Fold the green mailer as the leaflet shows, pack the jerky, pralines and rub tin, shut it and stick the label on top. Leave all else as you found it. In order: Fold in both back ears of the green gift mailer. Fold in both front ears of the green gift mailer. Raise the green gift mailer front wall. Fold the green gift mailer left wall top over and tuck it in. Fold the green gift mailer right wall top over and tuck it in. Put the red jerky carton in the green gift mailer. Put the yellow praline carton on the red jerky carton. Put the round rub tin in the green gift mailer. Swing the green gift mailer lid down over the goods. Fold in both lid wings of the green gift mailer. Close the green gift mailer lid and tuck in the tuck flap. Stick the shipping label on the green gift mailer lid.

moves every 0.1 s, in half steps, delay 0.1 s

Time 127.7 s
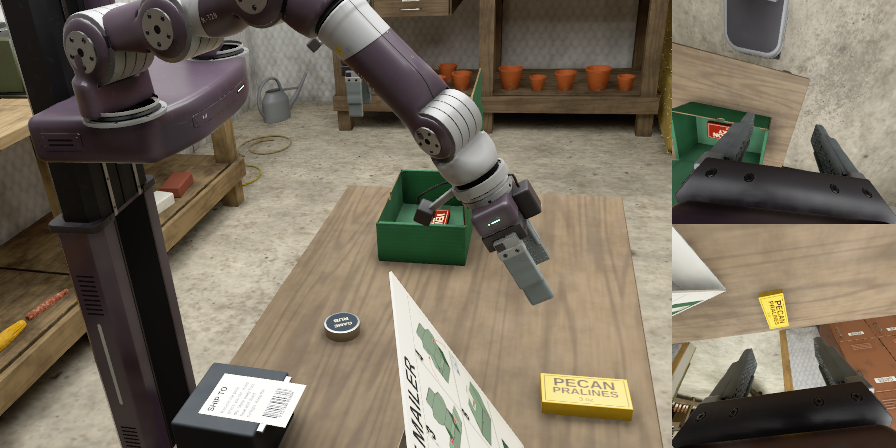C526 R554614432549587490521499598080e476524467 L502605599500600500524500597080e480482599

hold
R497498501
hold
R499502502 L497504501
R497514501e502518501 L497514501e504516500
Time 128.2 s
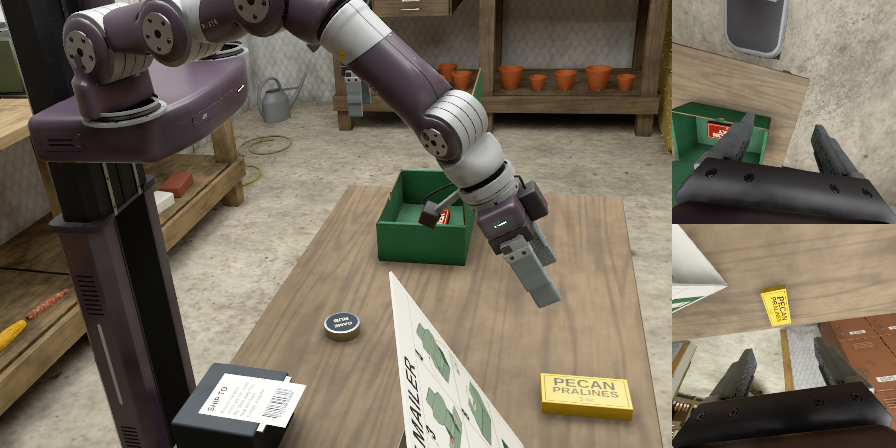C526 R555614431549587489522500598080e476525466 L502605599500600500524500597080e480482599

R497528501e502532501 L499528502e506530500
R497542501e502544501 L497542501e509542499
R497540501e502544501 L497542501e507542499
R497538501e502542501 L500538500e503540499
R497536501e502540501 L499536502e503538499
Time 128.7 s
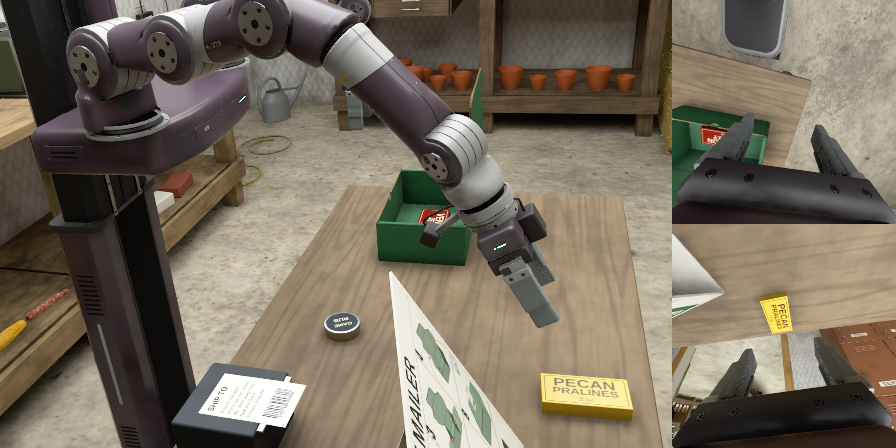C526 R555622430549587489522500598080e476533466 L502613599500600500524500597080e482489599

R497530501e502536501 L497532501e503534499
R497528501e500534500 L497530501e503532499
R497526503e499534502 L497528501e498530499
R497534501e500540500 L497534501e498538499
R497540501e502544501 L497540501e500542500
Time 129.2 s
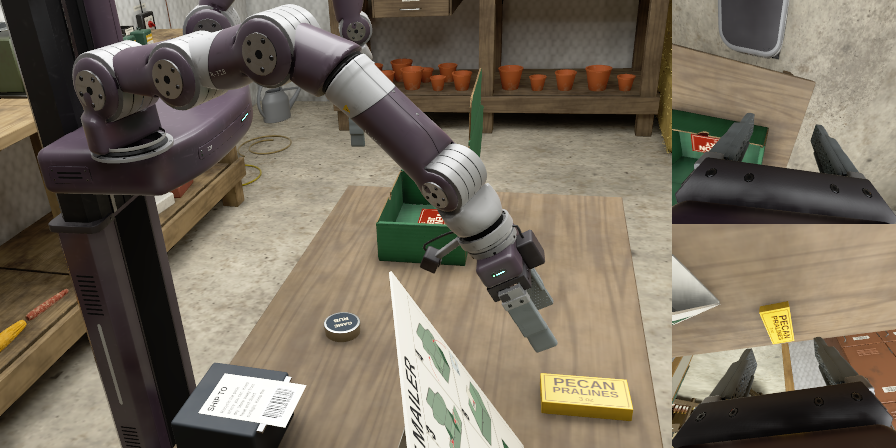C526 R555631430549587489522500598080e476542466 L502622599500600500524500597080e482498599

R499538502e502542501 L499540502e503542499
R499532502e502538501 L500532500e500536500
R497530501e500536500 L497530501e500532500
R497524501e499532502 L497524501e496530500
Re499522502 L497514501e492520499
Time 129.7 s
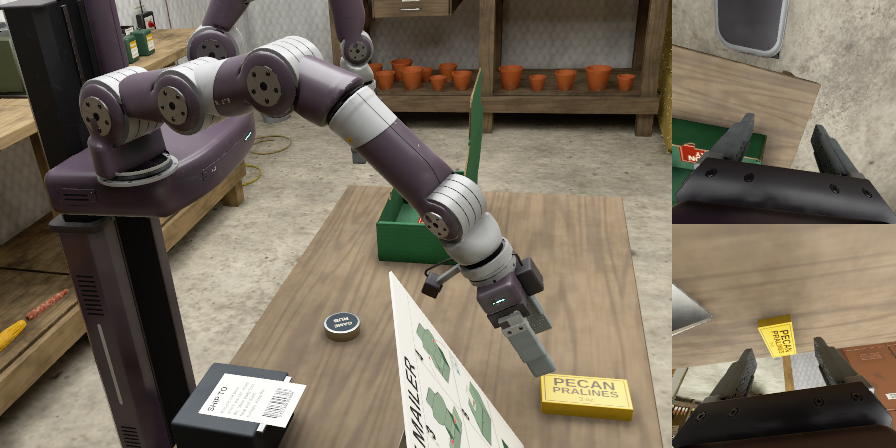C526 R555641431549587489522500598080e476552466 L502632599500600500524500597080e481508599

hold
hold
hold
hold
R505524487
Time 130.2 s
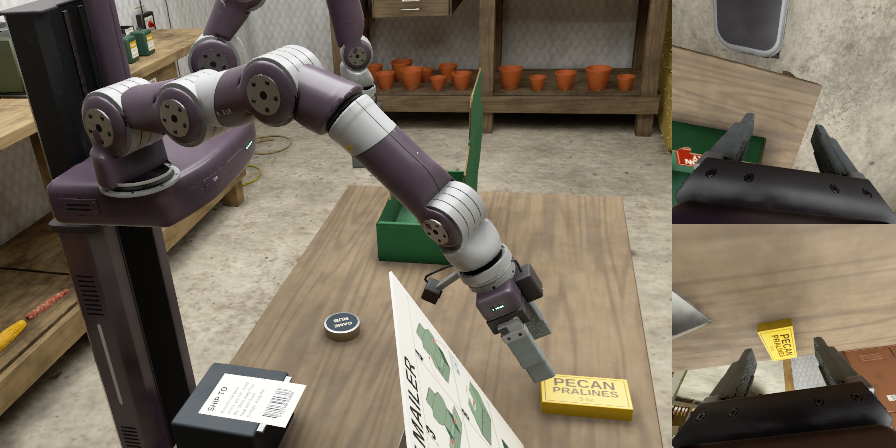C526 R555642431549587489522500598080e476554466 L502634599500600500524500597080e480510599

R514546476
R522554478
R524544488498500499500
R519532495
R512520498498500499486
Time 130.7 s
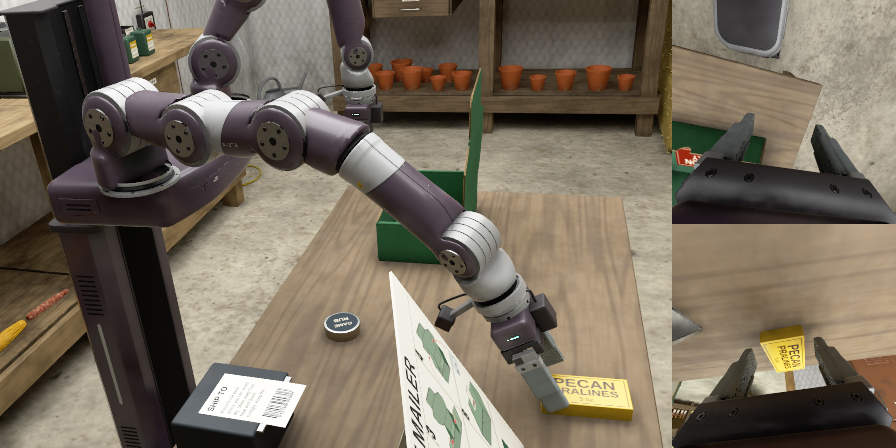C526 R560652427548587490522500598080e477571465 L502634599500600500524500597080e480510599

R504510500
hold
R499500502
hold
hold
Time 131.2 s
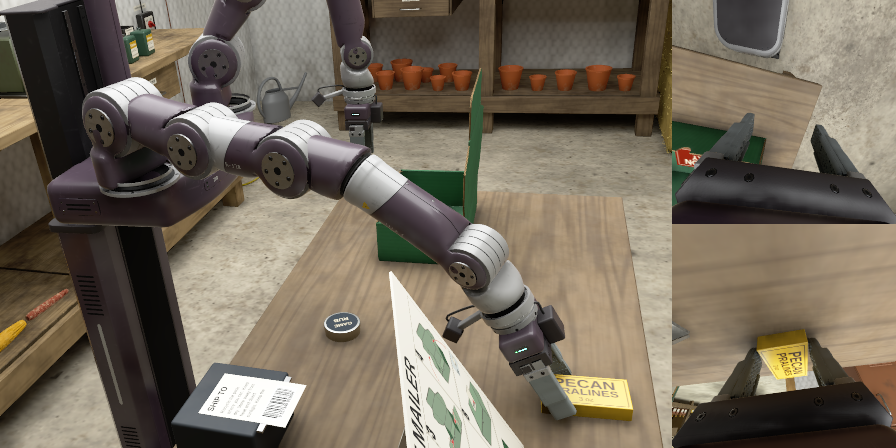C526 R562655426549587489521500598066e477579465 L502634599500600500524500597080e480510599

R497498501500500500488
hold
hold
hold
hold
R497498503500500500496
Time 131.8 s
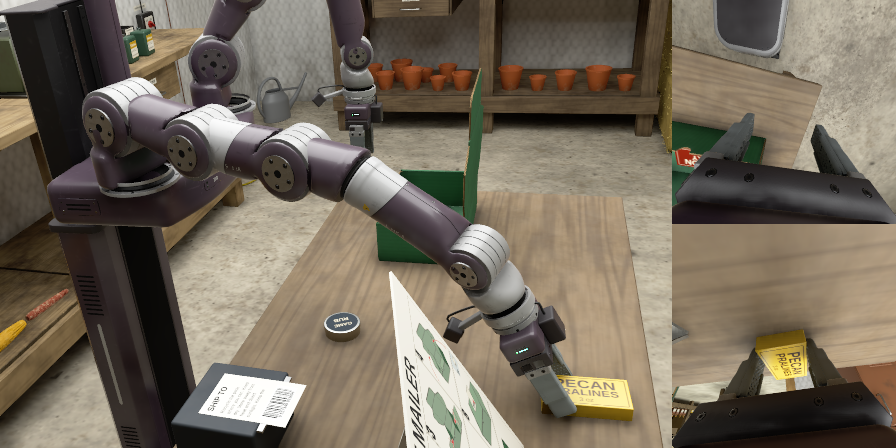C526 R562655426549587489522500598057e477580465 L502634599500600500524500597080e480510599

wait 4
R496498505
hold
hold
hold
R497494501 L499496502
R497484501e500484500 L499486502e503488499
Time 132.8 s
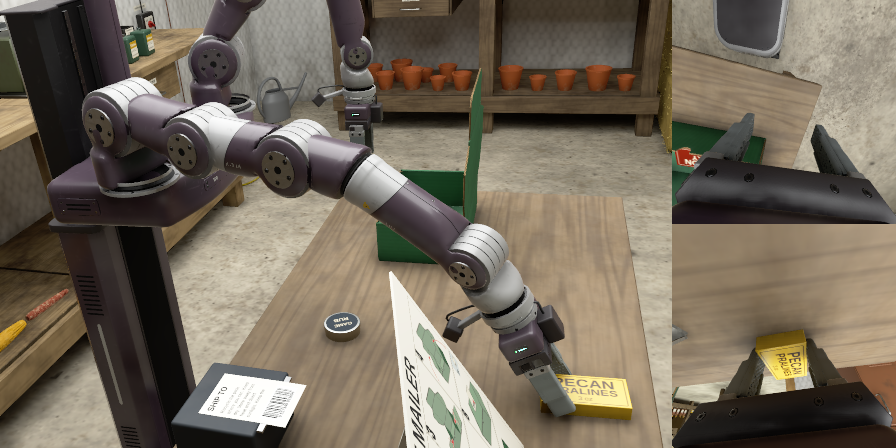C526 R562655427549587489522500598057e477579465 L502634599500600500524500597080e480510599

R497468501e502466501 L497470501e501472498
R497450501e502452501 L497456501e494462498
R497454503e500458500 L497458501e496464500
R497460503e500466500 L497466501e501468498
R497466501e499474502 L500470500e503472499
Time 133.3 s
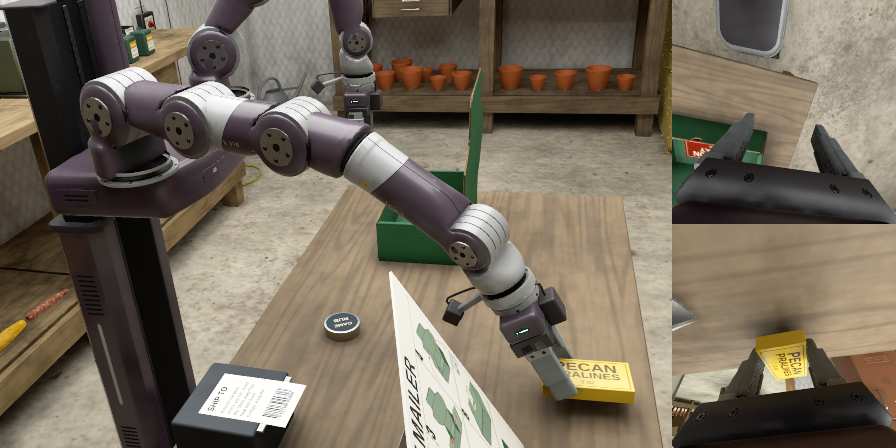C526 R561648427548587489521500598057e478570465 L502626599500600500524500597080e479503599

R498468499e500474500 L500470500e503472499
R497468501e500472500 L499468502e503470499
R497468501e500472500 L497470501e504470500
R497466503e500472500 L497468501e503472499
R497464501e500472500 L497468501e503470499
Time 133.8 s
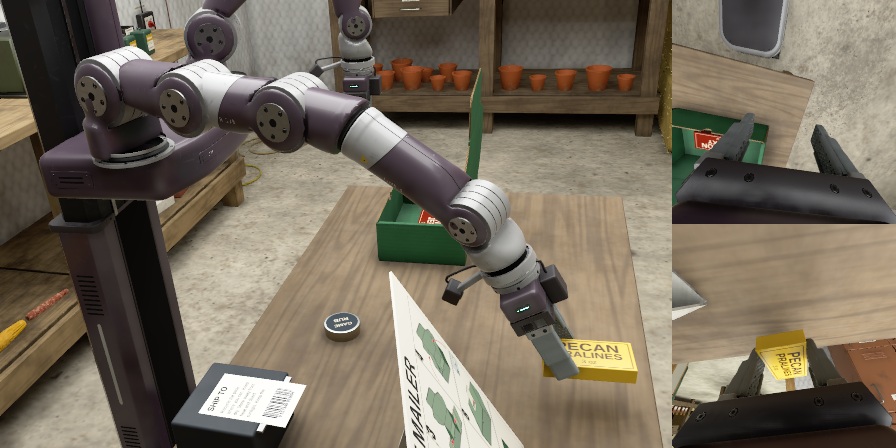C526 R561640427548587489522500598057e478562465 L502618599500600500524500597080e479495599

R497464501e500472500 L497468501e502470501
R497468501e500474500 L497470501e504470500
R497466501e500470500 L499466502e502470501
R497466501e500472500 L499468502e503470499
R497466503e500472500 L497468501e503472499
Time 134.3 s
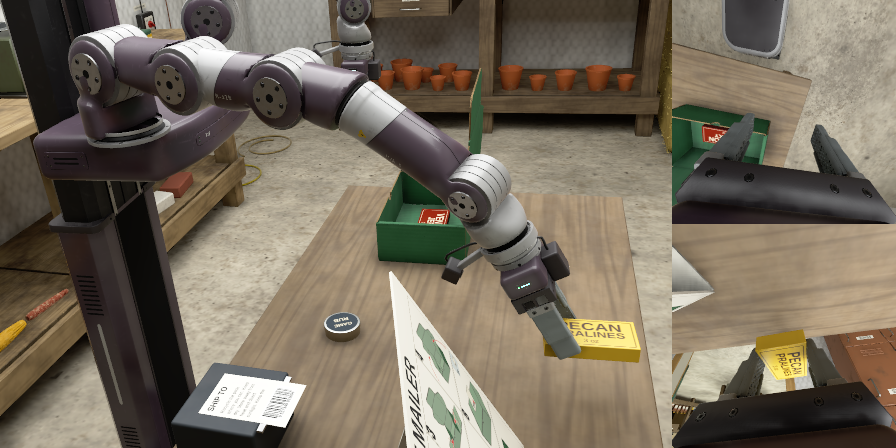C526 R561632427548587489522500598057e478554465 L502610599500600500524500597080e479487599

R497472503e499480502 L497474501e509476499
Re499492502 Le513486499
hold
hold
hold
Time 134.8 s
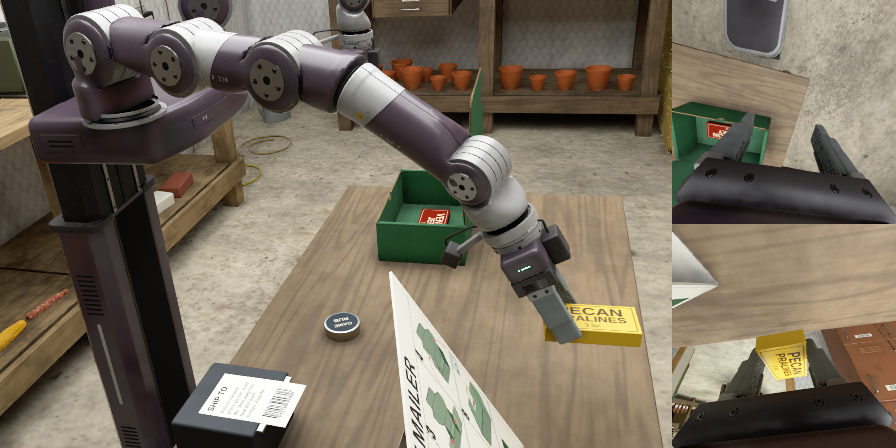C526 R561627427548587489522500598057e478549465 L502605599500600500524500597080e481482599

R497494501
R493494506
R475494529501496498500
R453492552501490498500
R434490568500480500500
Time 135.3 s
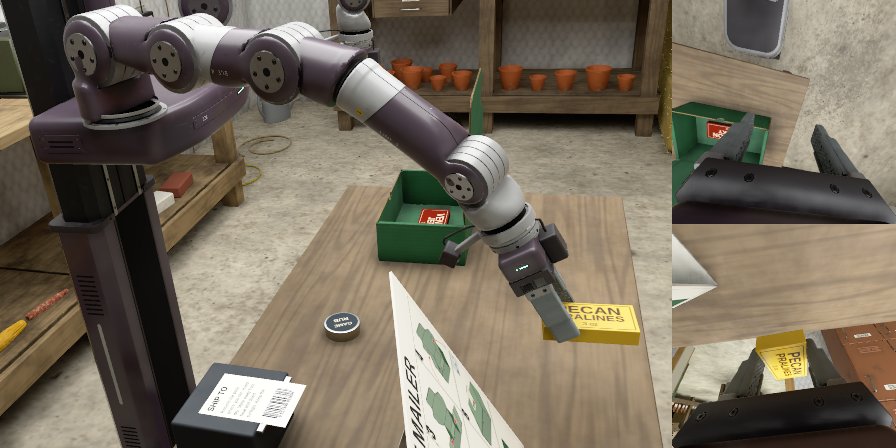C526 R560627429549587490521500598057e478543465 L502605599500600500524500597080e481482599

R424488577499466502500e476422512 Le502502501
R420490580501456503500e468442511
R420492582502452501500e463454511 Le500502500
R422492583502450501500
R422492583502450501500
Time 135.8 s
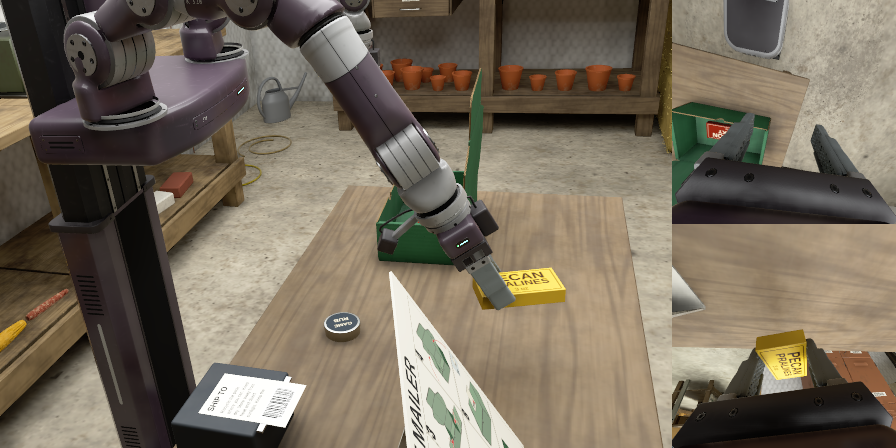C526 R541625447550587504491501600057e472522468 L502605599500600500524500597080e480482599

R424492582502450501500
R424492582502450501500
R423492583502450501500
R426492587502450501500
R441492593503450499500
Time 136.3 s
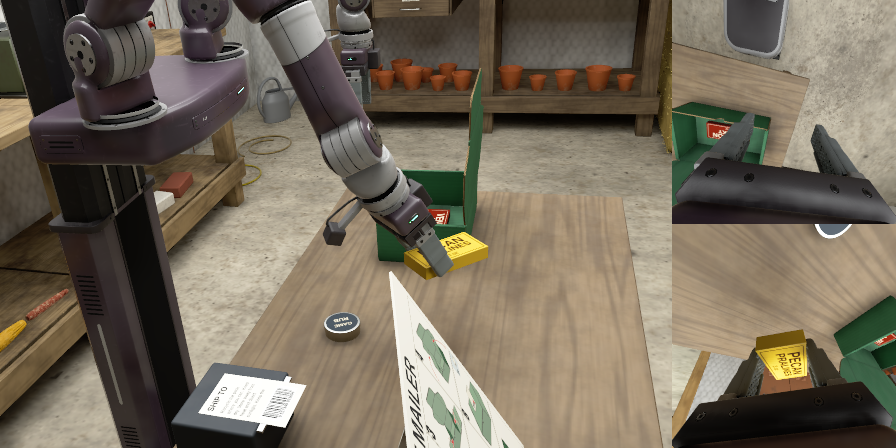C526 R521623467543587524450501586057e463514473 L502605599500600500524500597080e480482599

R464494602503450499500
R487498607502450501500
R511500608502450501500
R526500607502452501500
R533500606502452501500
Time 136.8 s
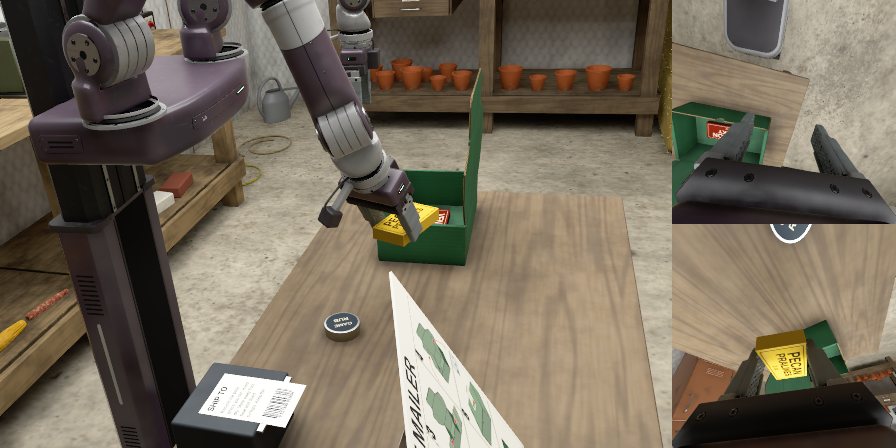C526 R514623493528587541418500557057e465511482 L502605599500600500524500597080e480482599

R533500606503456499500
R533500606503464499500
R533500606501478498500
R533500606501490498500
R531504605
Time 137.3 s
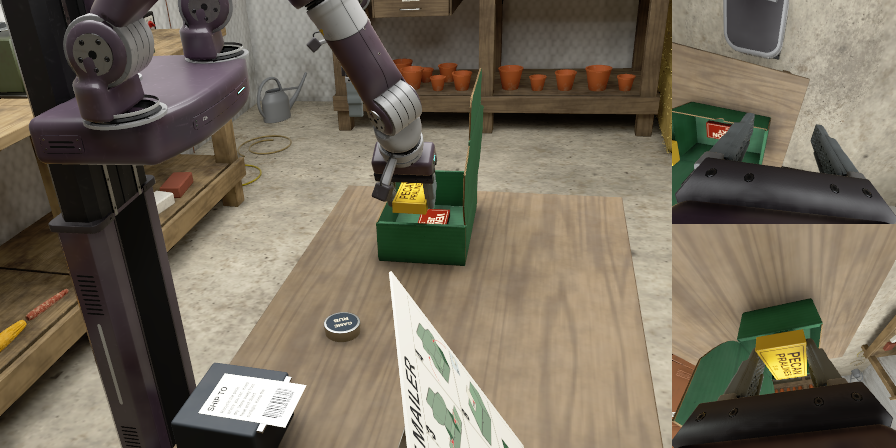C526 R522623520513587548404500527057e474516497 L502605599500600500524500597080e480482599

R532512603
R530534587
R524564564
R516582536
R509578514
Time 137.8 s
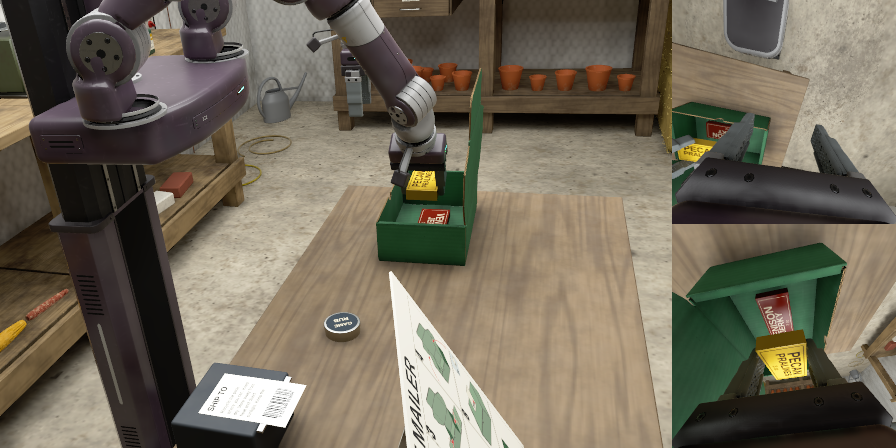C526 R529631543512587548403499525057e479526511 L502605599500600500524500597080e480482599

R503564503
R501548498
R499536497
R498528499
R498520499
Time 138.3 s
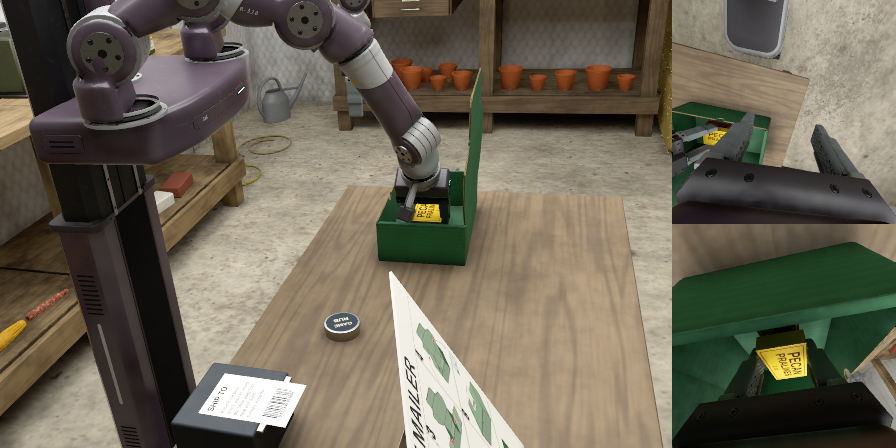C526 R530647545512587548403500525057e482541513 L502605599500600500524500597080e480482599

R500510500
R500504500500500500517
hold
hold
hold
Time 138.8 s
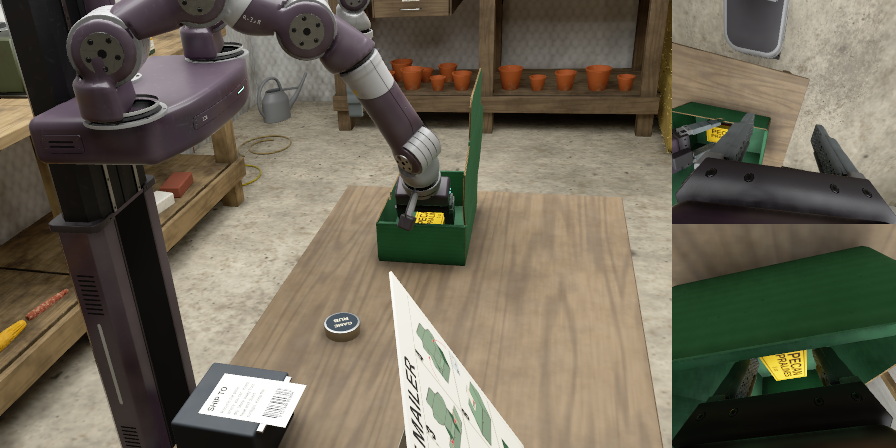C526 R530651545512587548403500525074e482544513 L502605599500600500524500597080e480482599

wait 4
R498498495
hold
hold
hold
R496454499501500498506e503456499 Le502500501
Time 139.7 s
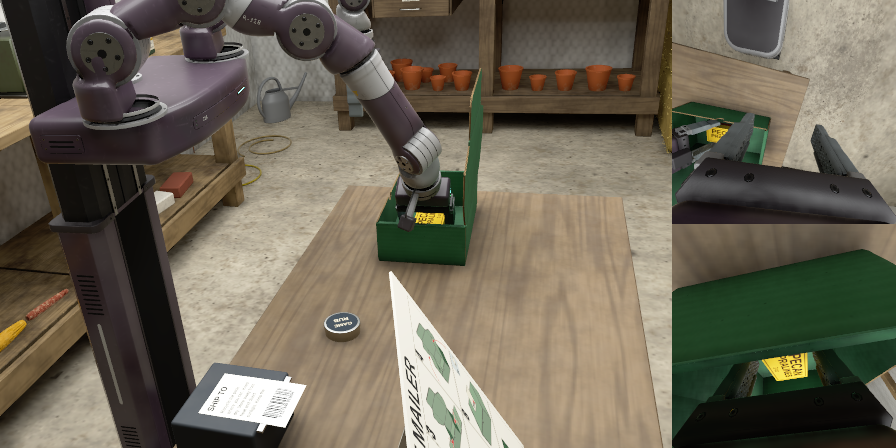C526 R530651545512587548403500525074e482544512 L502605599500600500524500597080e480482599

R493410495500500500500
R488388487495502502500
R476398473487506506500
R465424447482508508500
R453454425481510510500
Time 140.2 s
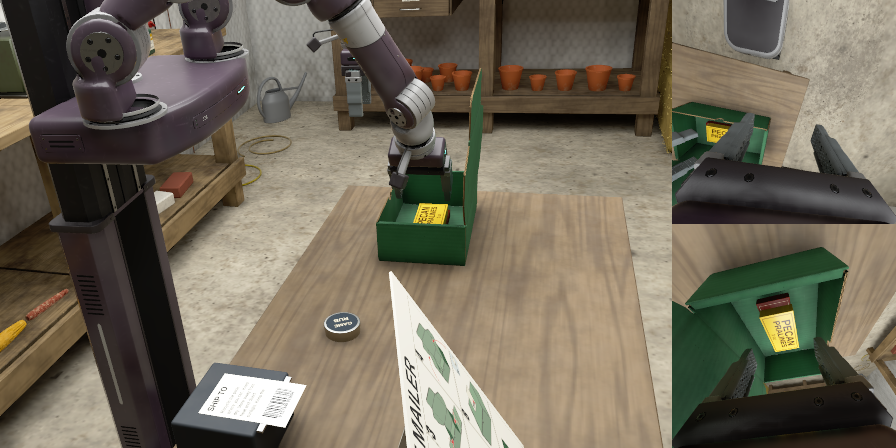C526 R528629541513589543404500528080e479524512 L502605599500600500524500597080e481482599

R445480411481510510500
R442494403481510510500
R438502402481510510500
R437502404479510509500
R439500404479510509500
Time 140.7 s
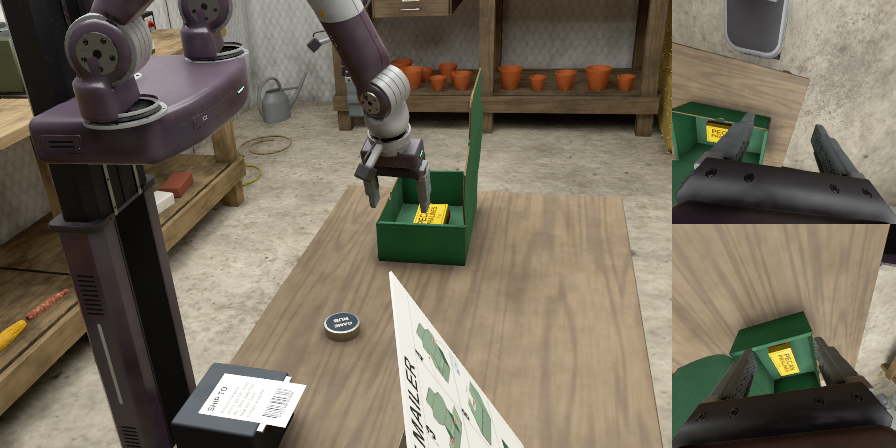C526 R514626517509596527407498537080e474511504 L502605599500600500524500597080e481482599

R441500405478510511500
R440502403478510511500
R440502403477510508500
R440502403477510508500
R441504405479510509500
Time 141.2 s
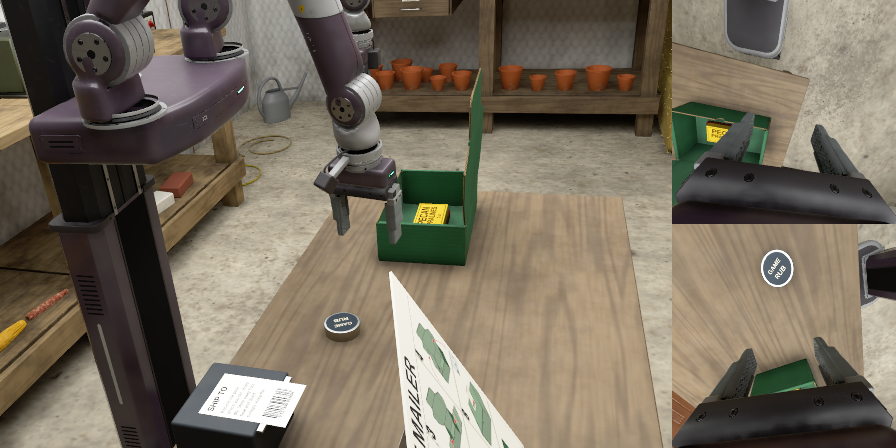C526 R500627492504600508411499546080e470505494 L502605599500600500524500597080e481482599

R442518408
R448534419
R462552444
R480560470
R492554488
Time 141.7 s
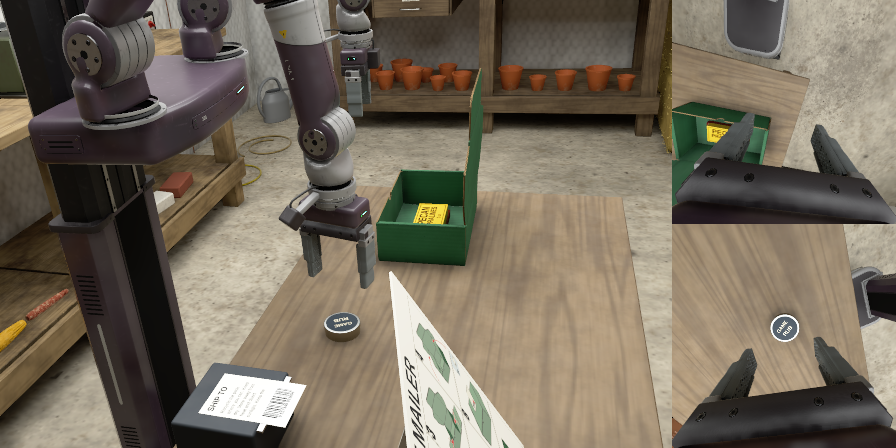C526 R489635473500600502413500549080e468509481 L502605599500600500524500597080e481482599

R497540497
R497522501
hold
hold
hold
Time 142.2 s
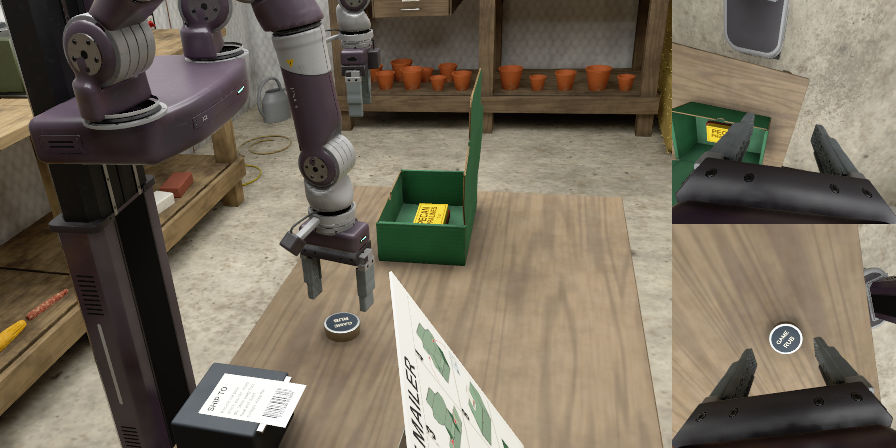C526 R488643472500600501413500549080e471517479 L502605599500600500524500597080e481482599

hold
hold
R500498500
R501498503
hold
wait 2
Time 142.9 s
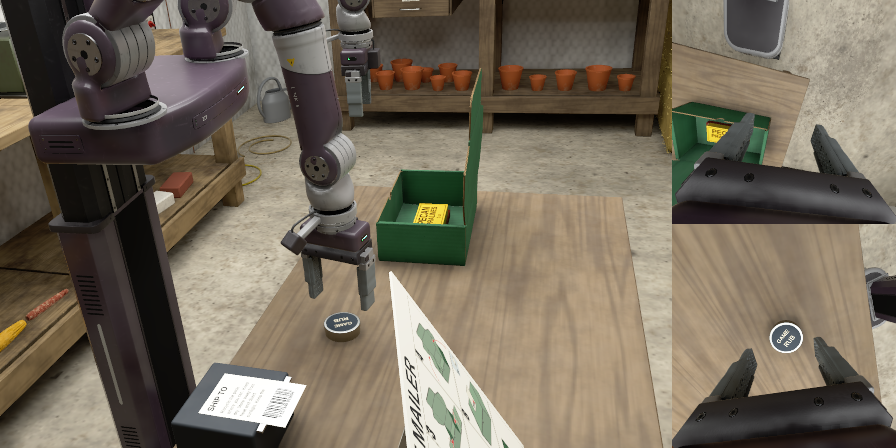C526 R489642473500600501413500549080e471517479 L502605599500600500524500597080e481482599

R496526500
R493552501497500501500
R494558500
R497548501
R498534499
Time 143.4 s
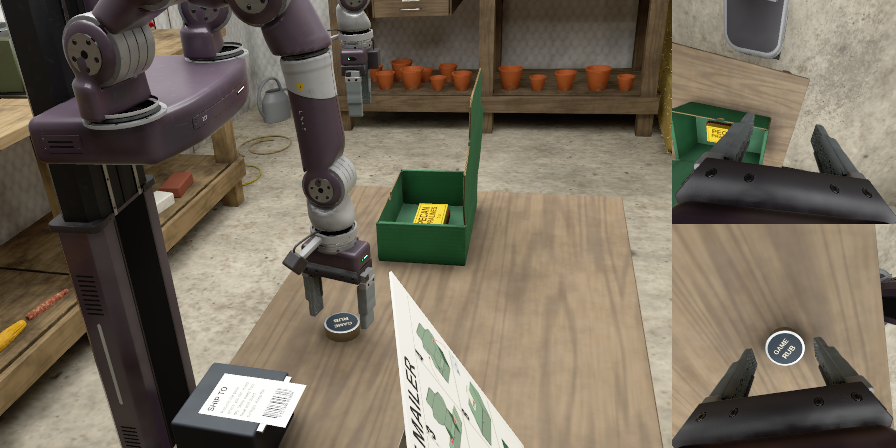C526 R488652473499600500413500549080e473525479 L502605599500600500524500597080e481482599

R497520501501500498486
R497508501
R498504499500500500500
R500500500
hold
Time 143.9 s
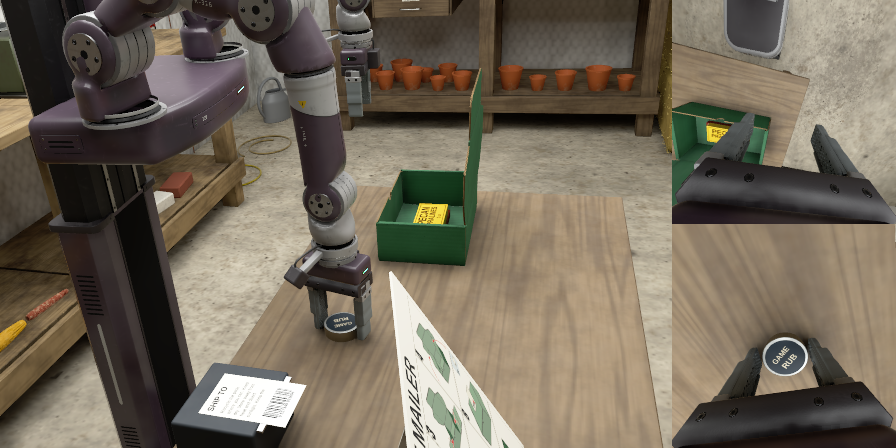C526 R488657473500600500413500549066e474530478 L502605599500600500524500597080e481482599

hold
R497498501500500500489
hold
hold
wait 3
R498454499
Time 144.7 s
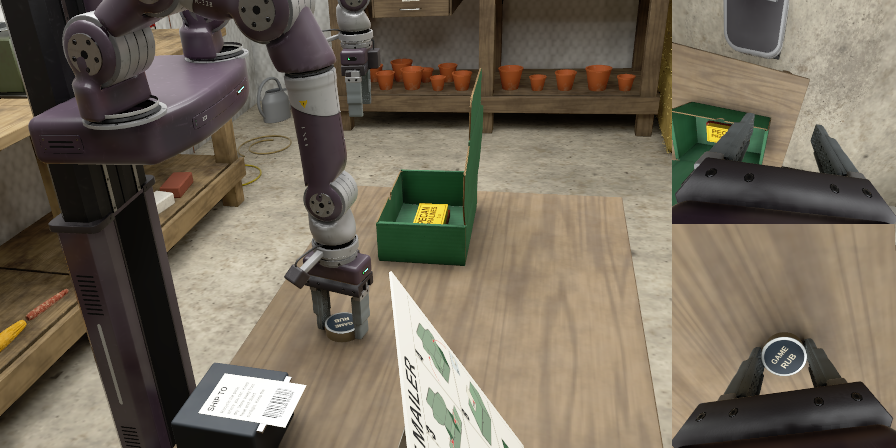C526 R488657473500600500413500549057e475530478 L502605599500600500524500597080e481482599

R497408501
R499386504
R502388512500496500500
R515402532500492500500
R531422558500492500500
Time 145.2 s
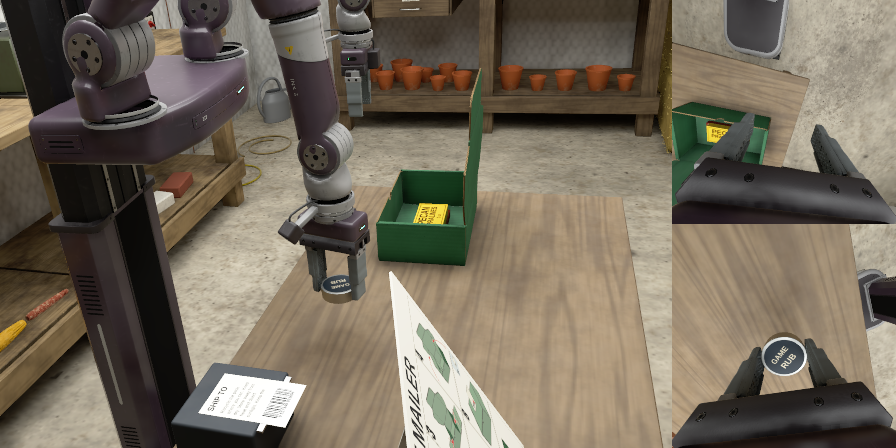C526 R488636473500600500412500548057e469511481 L502605599500600500524500597080e481482599

R544452578499492502500
R552478592501490503500
R556496598502490501500
R556500598503490499500
R556502598501490498500
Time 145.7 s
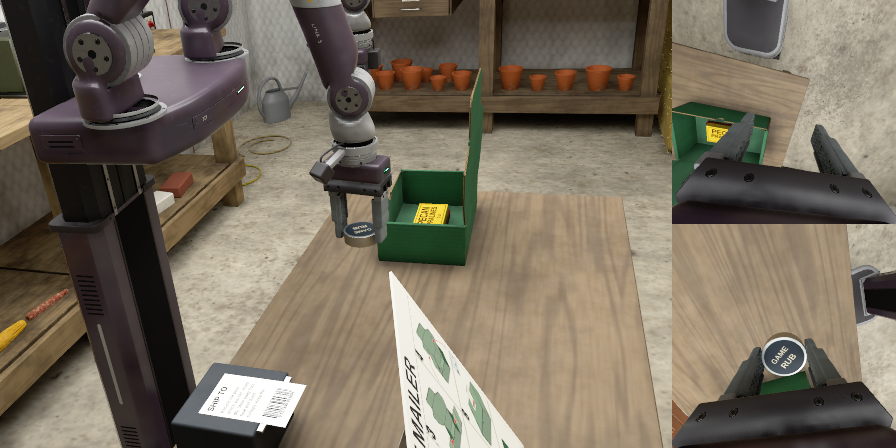C526 R500625493500600499409500541057e470504498 L502605599500600500524500597080e481482599

R556502598501490498500
R555502600501490498500
R556500598503490499500
R557500600503490499500
R556502598501492498500
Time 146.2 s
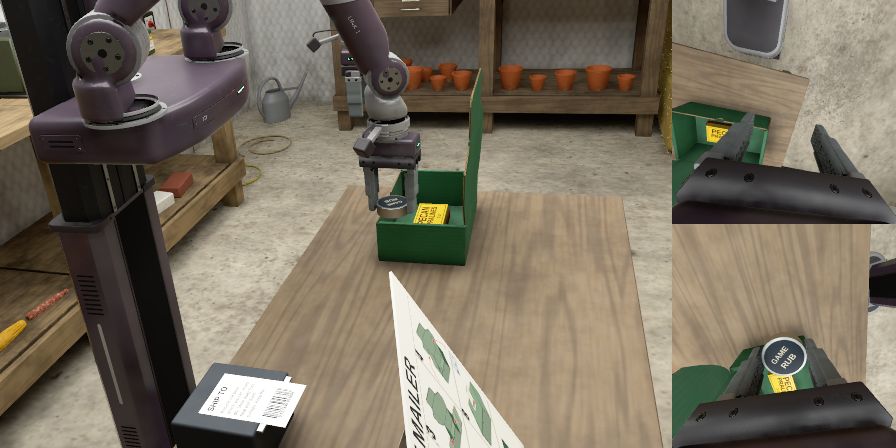C526 R514626519500600499405500532057e475509514 L502605599500600500524500597080e481482599

R557502600501492498500
R555502595503492499500
R547500586503494499500
R539500569
R530500553
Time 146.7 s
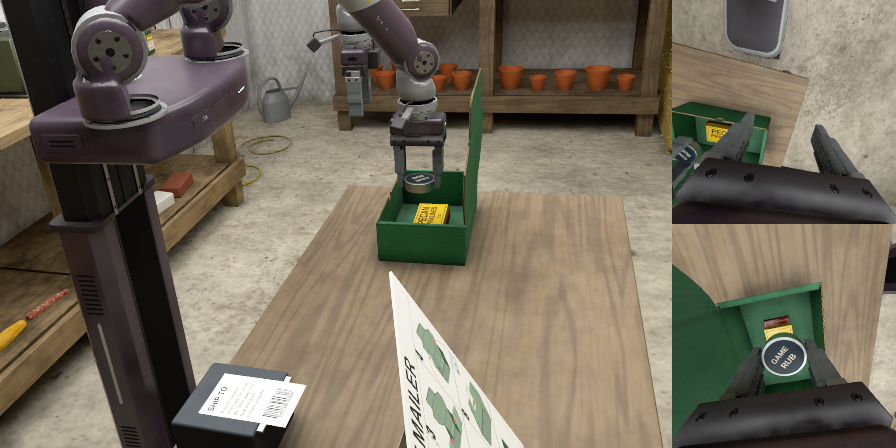C526 R527627544500600499403500526057e479520528 L502605599500600500524500597080e481482599

R522506537501500498500
R511532522
R501562507
R498580499
R499578497
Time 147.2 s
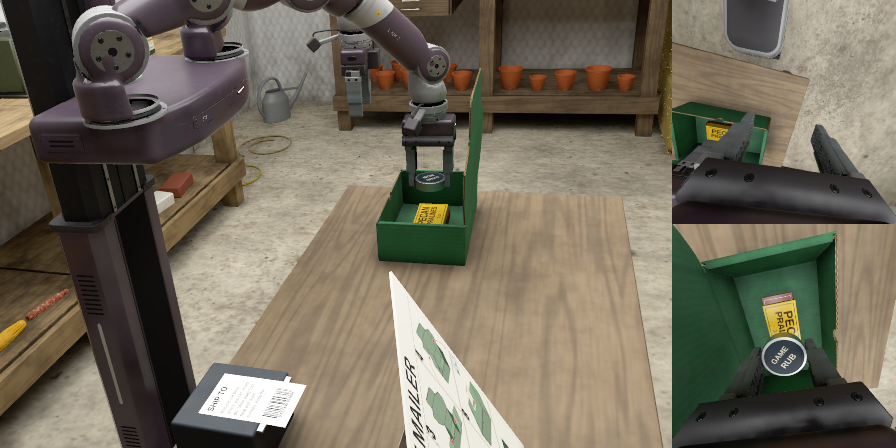C526 R532634553500600499403500525057e481532533 L502605599500600500524500597080e480482599

R499556497
R498532499
R498512499
R496506499501500498517
hold
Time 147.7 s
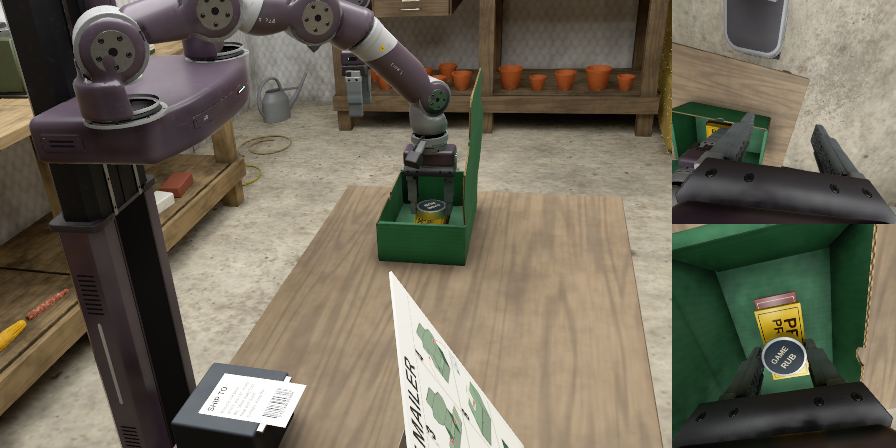C526 R532647552500600500403500525057e482543534 L502605599500600500524500597080e480482599

R498500499500500500500
R498498499
hold
hold
hold
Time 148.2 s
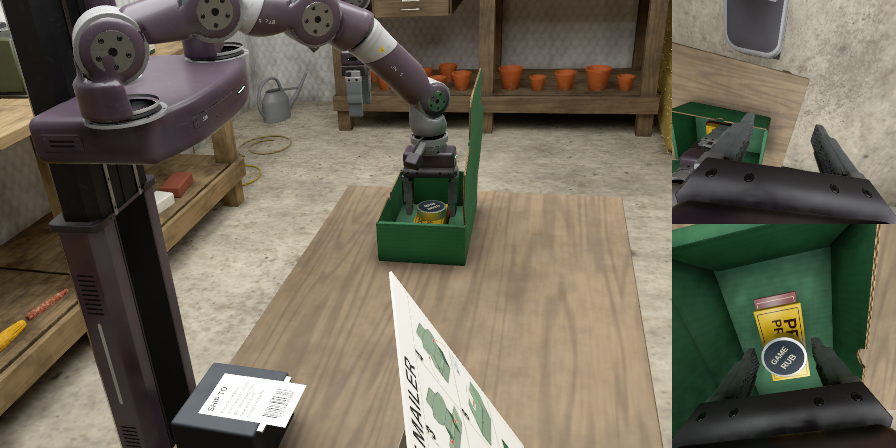C526 R532647552500600500403500525074e482544534 L502605599500600500524500597080e481482599

hold
R497498497
hold
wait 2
R494452500
R489408496
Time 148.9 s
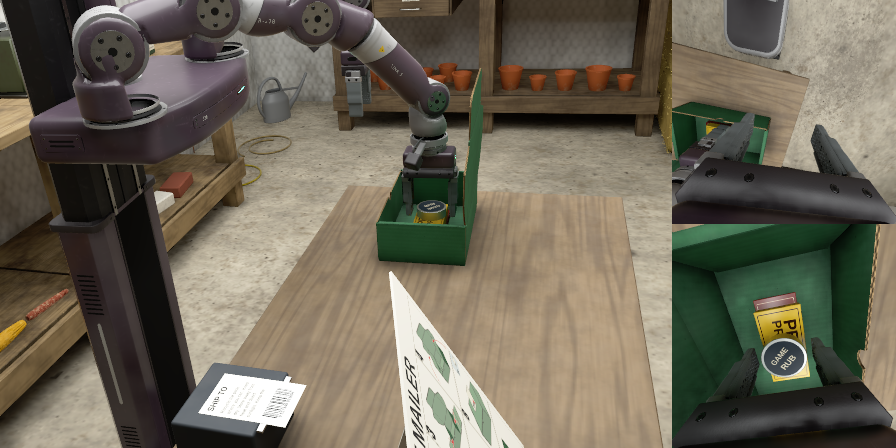C526 R532647552500600500403500525074e482544533 L502605599500600500524500597080e481482599

R483392478500508500500
R475404455500522500500
R468424429500552500500
R462440412501582503460
R457450403501598503460
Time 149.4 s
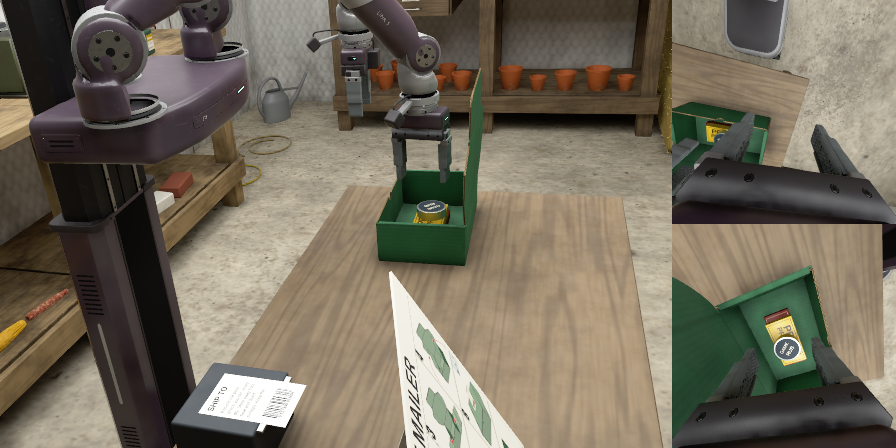C526 R527623542501600500413501549074e479519528 L502605599500600500524500597080e481482599

R454454404499602502460
R453456403499602502461
R454456406500600500500
R458460416500590500500
R464468429499576502500e481460460 Le500498500
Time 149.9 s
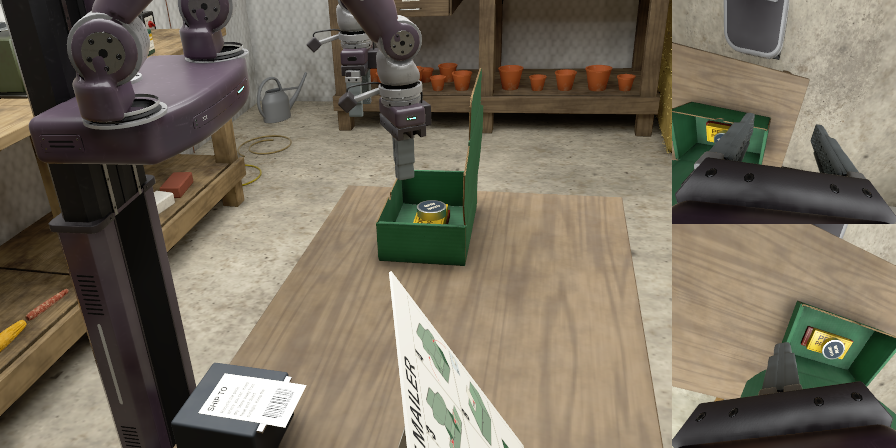C526 R517612517501600500484500599000e472502514 L502605599500600500524500597080e481482599

R471476448499556502500
R481482462499542502500
R489490478499522502500
R495496491500508500500
R496498499
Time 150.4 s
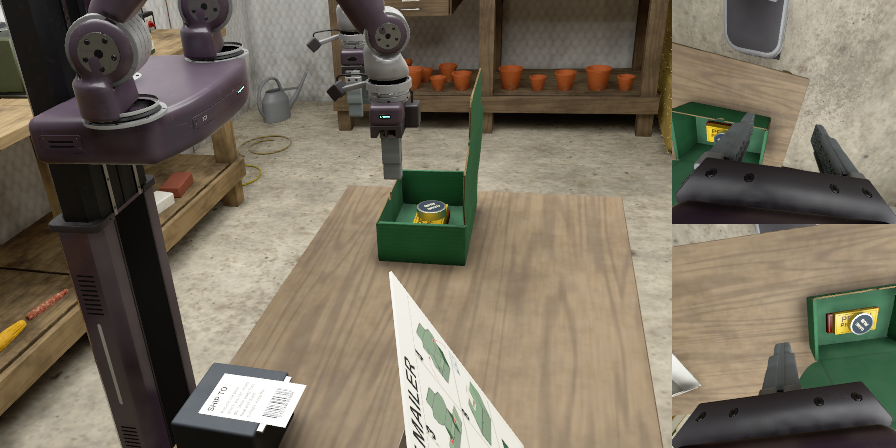C526 R513607507500600500522500598000e468495507 L502605599500600500524500597080e481482599

hold
B500501500
B501509499
B502524497
B503539495
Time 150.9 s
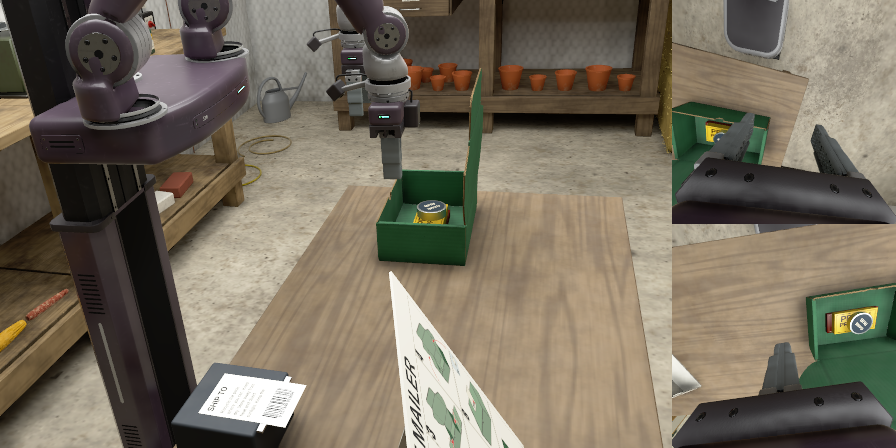C526 R513607508500600501522499597000e468495508 L503605600500600500524500597080e481482600

R504498512497500501500 B504549494
B504551493
B503545494
B502530496
B501513498
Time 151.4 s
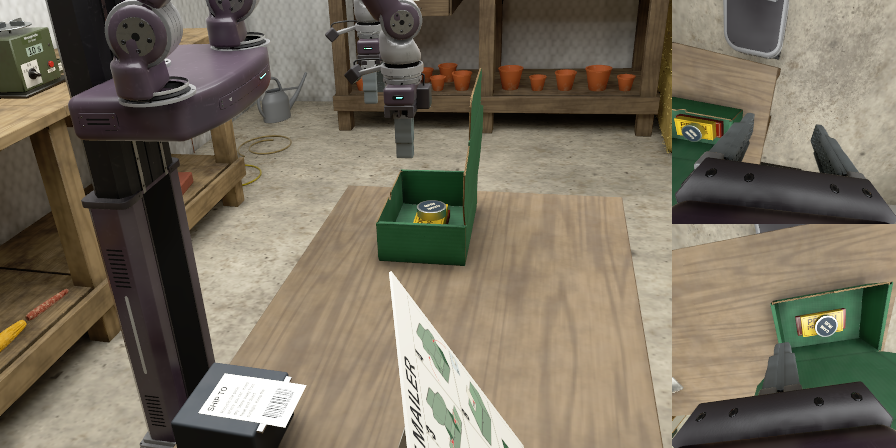C526 R520607531500600499524501597000e474495528 L512606623500600499526501597080e489482620

hold
hold
hold
R500498511
hold
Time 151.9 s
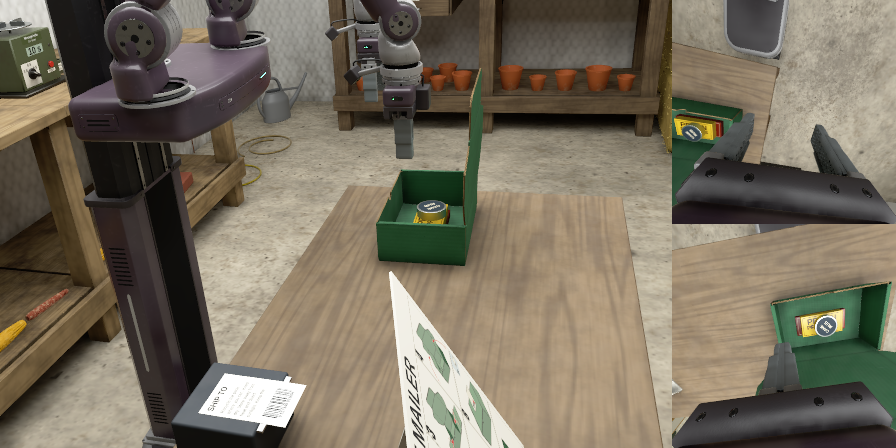C526 R520607530500600500525500597000e475495531 L511605622500600500526500597080e490482623

hold
R497498497
hold
hold
hold
